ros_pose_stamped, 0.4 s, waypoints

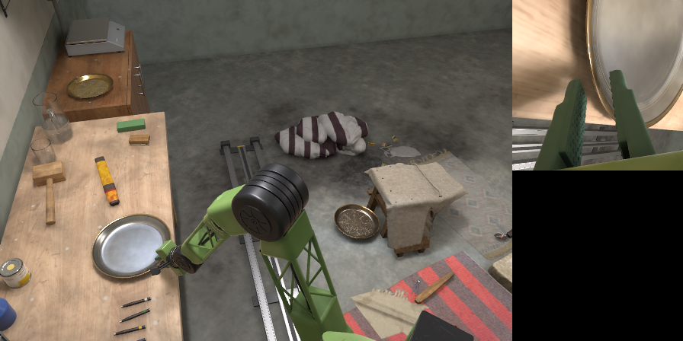R 740 10 832, 68 1 -73, 73 1 68, 24. Base. Camera 34 481 2013, 40 -60 -69, -83 -56 0
pose: {position: {x: 0.7404, y: 0.0096, z: 0.8321}, orientation: {x: 0.652, y: 0.663, z: 0.262, w: 0.257}}
gripper: {position: 0.0236}
base: {forward: 0.0000, left: 0.0000, turn_left: 0.000}

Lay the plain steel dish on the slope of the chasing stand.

pose: {position: {x: 0.7528, y: 0.0092, z: 0.8207}, orientation: {x: 0.658, y: 0.659, z: 0.258, w: 0.256}}
gripper: {position: 0.0166}
base: {forward: -0.0003, left: 0.0000, turn_left: 0.001}
